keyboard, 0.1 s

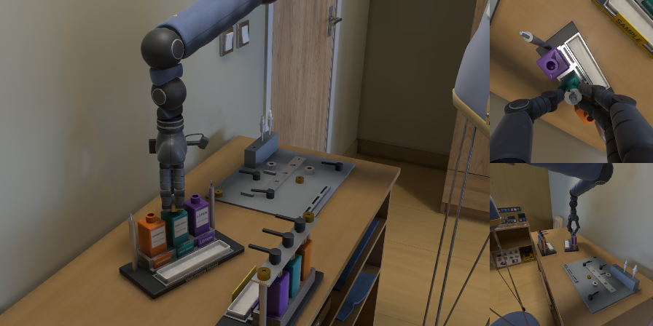R -163 677 1215, 0 100 -2, 10 -2 -100, 21, tips 0 -22 177, 15 21 177, -15 22 178. Base. Camera 841, 0 43 90, 100 -1 0

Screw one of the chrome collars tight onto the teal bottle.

> e10 x15
